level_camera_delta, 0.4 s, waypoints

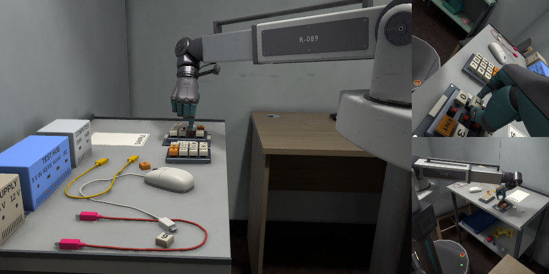R -39 292 1072, 0 100 0, -5 0 -100, 0, tips 15 34 121, 15 66 122, 7 33 70, -8 28 65, -17 31 57. Base. Camera 350, 0 29 96, 100 -2 0

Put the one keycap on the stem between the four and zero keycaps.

R501510499500502500502t500499500i501501500m500500500l500500499 B500500500
